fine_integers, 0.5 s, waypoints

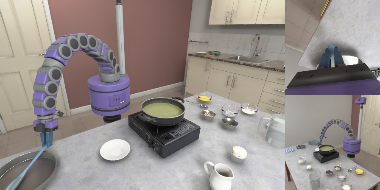R 428 -511 46, 19 -16 -97, 66 75 0, 16. Base. Camera 1213 -454 583, -77 50 -40, 54 84 0
42829,-51071,4616,10332,27128,-1249,1596,0,0,0

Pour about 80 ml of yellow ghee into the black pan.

42846,-51090,4623,10335,27141,-1241,3664,4,10,0
